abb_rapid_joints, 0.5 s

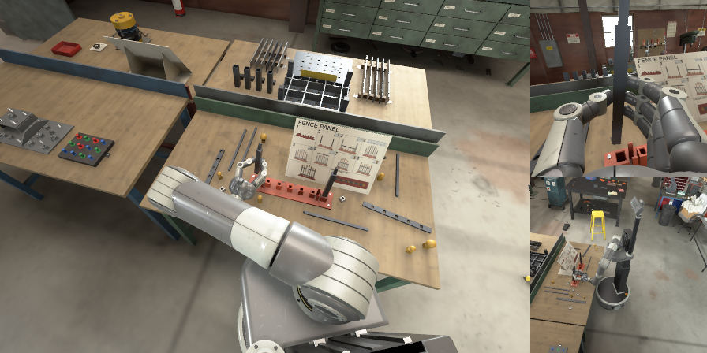R joints -52 88 -14 99 -124 100 -105, 599 76 205, 80 -58 11, -57 -81 -14, 14, tips 0 -19 175, 30 18 177, 0 18 178, -30 18 178. Torso joints 956. Base. Head -10 58. Camera 8 145 1051, 52 -9 -85, -17 -98 0
MoveAbsJ [-52.3,88.0,-14.0,98.6,-123.5,99.6,-105.3], vmax, fine, tool0;
g_MoveTo 14.0;
Set_thumb [0.0,-19.1,175.0];
Set_index [30.3,18.2,177.4];
Set_middle [0.0,18.2,177.6];
Set_ring [-30.3,18.3,177.5];
Set_torso [956.0];
Set_base [0.0,0.0,0.0];
Set_head [-10.1,58.1];

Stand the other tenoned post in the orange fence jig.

MoveAbsJ [-53.6,87.3,-15.5,105.0,-131.3,93.8,-101.9], vmax, fine, tool0;
g_MoveTo 0.6;
Set_thumb [0.0,1.4,166.1];
Set_index [30.3,6.3,173.0];
Set_middle [0.0,4.6,172.5];
Set_ring [-30.3,5.8,172.9];
